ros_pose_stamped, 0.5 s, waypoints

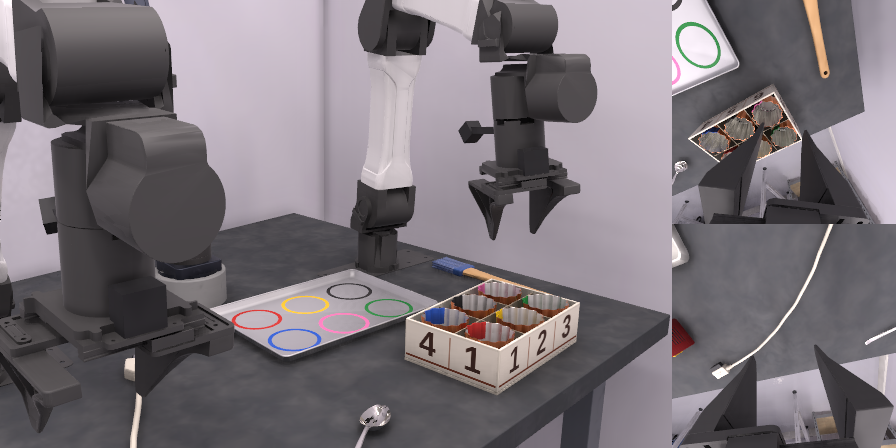R 398 -294 121, -3 -1 -100, -3 100 -1, 75. L 330 279 128, 9 8 -99, 53 84 12, 50. Camera 878 -463 386, -74 61 -27, 64 77 0
right_pose: {position: {x: 0.3978, y: -0.2937, z: 0.1211}, orientation: {x: 0.013, y: -1.000, z: 0.007, w: 0.014}}
right_gripper: {position: 0.0750}
left_pose: {position: {x: 0.3301, y: 0.2786, z: 0.1284}, orientation: {x: 0.276, y: 0.959, z: 0.052, w: 0.033}}
left_gripper: {position: 0.0497}

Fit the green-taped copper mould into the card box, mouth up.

right_pose: {position: {x: 0.3978, y: -0.2934, z: 0.1210}, orientation: {x: 0.014, y: -1.000, z: 0.007, w: 0.014}}
left_pose: {position: {x: 0.3265, y: 0.2802, z: 0.1271}, orientation: {x: 0.281, y: 0.958, z: 0.051, w: 0.028}}
